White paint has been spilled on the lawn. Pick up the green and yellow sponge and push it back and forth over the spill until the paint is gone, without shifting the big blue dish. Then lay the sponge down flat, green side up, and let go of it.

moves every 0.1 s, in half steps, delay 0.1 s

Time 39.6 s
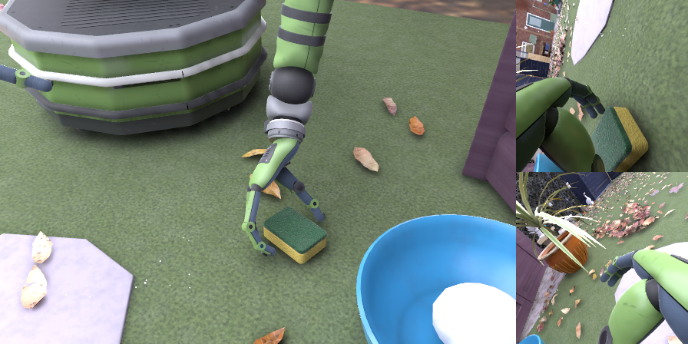C537 R423561363584541465458508410118t515472641i523610644m506610644e358449405 L512630382539580454577500564105t515519643i523399644m507399644e525493447

L498452502
L495432503e517434485
L492412511e521416484
L487400516
L479394525
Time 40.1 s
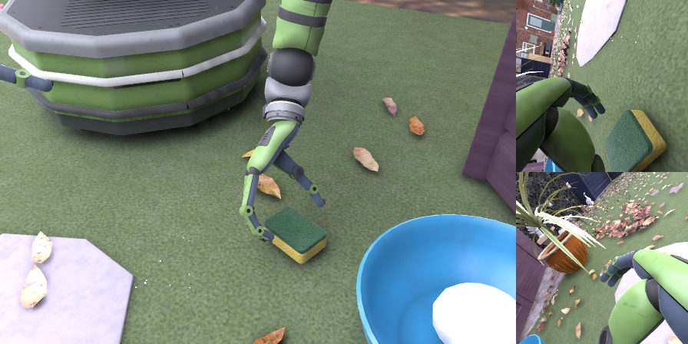C537 R423561363584541465458508410118t515472641i523610644m506610644e358449405 L511619383539580454577500564105t515519643i523399644m507399644e528479443

L475396528
L474410532
L477428528
L484456520
hold
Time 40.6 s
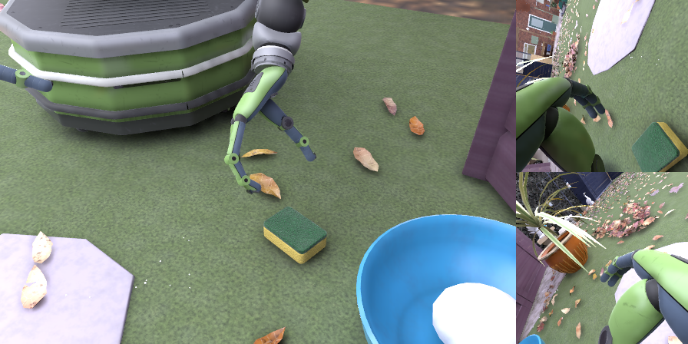C537 R423561363584541465458508410118t515472641i523610644m506610644e358449405 L506599389539580454577500564105t515519643i523399644m507399644e529461441

hold
hold
L500498500
hold
hold
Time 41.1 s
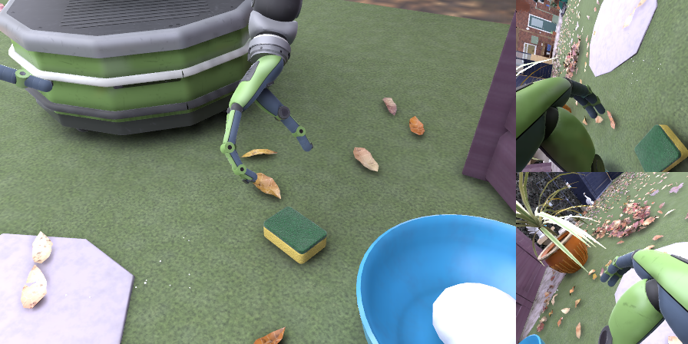C537 R423561363584541465458508410118t515472641i523610644m506610644e358449405 L506598389539580454577500564105t515519643i523399644m507399644e528460441

hold
hold
hold
hold
hold
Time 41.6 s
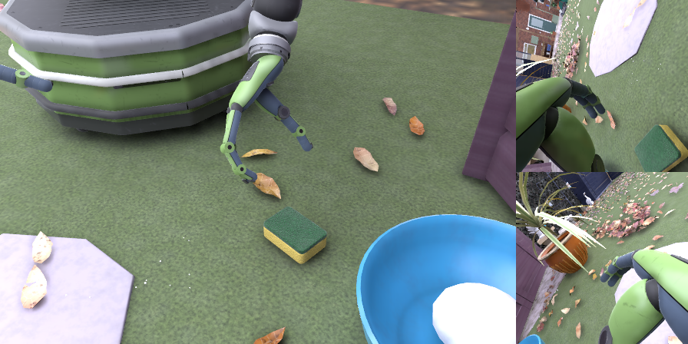C537 R423561363584541465458508410118t515472641i523610644m506610644e358449405 L506598389539580454577500564105t515519643i523399644m507399644e528460441

hold
hold
hold
hold
hold
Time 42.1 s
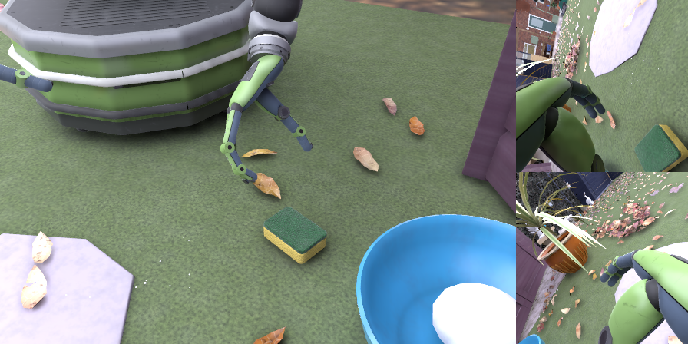C537 R423561363584541465458508410118t515472641i523610644m506610644e358449405 L506598389539580454577500564105t515519643i523399644m507399644e528460441

hold
hold
hold
hold
hold
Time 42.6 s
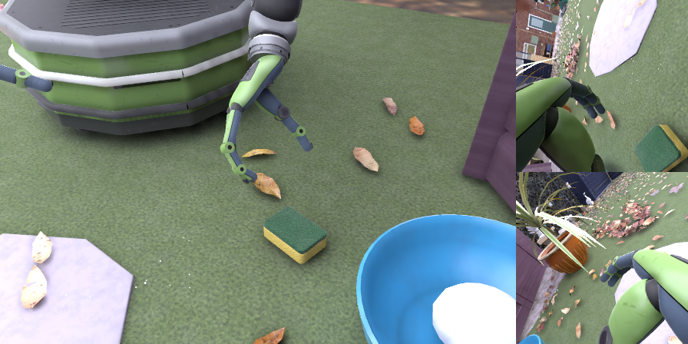C537 R423561363584541465458508410118t515472641i523610644m506610644e358449405 L506598389539580454577500564105t515519643i523399644m507399644e528460441

done
